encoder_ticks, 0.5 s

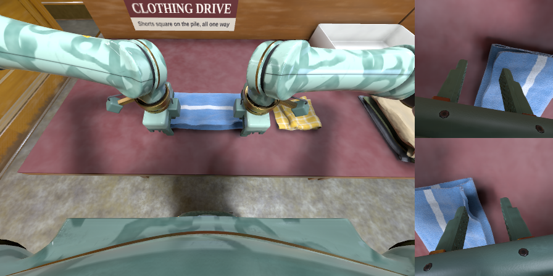R joints 100 35 -85 130 117 -117 45, 425 -108 59, 17 -1 -99, -98 2 -17, 45. L joints 117 35 -103 129 112 -95 32, 430 111 56, 16 0 -99, 99 -3 16, 45. Torso joints 192. Base. Head 0 62. Camera 199 0 404, 47 0 -88, 0 -100 0
3185,2443,1079,3532,3381,712,2565,45,3377,2443,872,3519,3326,969,2408,45,192,0,0,2048,2048,2754

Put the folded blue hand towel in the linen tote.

3226,2398,1099,3425,3431,703,2509,66,3405,2391,899,3422,3394,954,2363,66,192,0,0,2048,2048,2754
